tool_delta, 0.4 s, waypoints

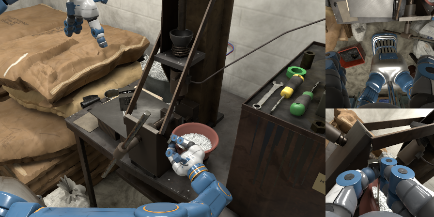R 46 628 687, -47 -14 87, 70 -66 27, 0, tips 0 -11 115, 16 7 119, -15 8 119. L -224 320 818, 0 100 0, 75 0 -66, 115, tips 0 72 116, 15 -71 117, -15 -71 117. Camera 821, 0 58 81, 100 0 0

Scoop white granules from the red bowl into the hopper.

R489496499500501496500t500514489i500488494m500485491 L500500500
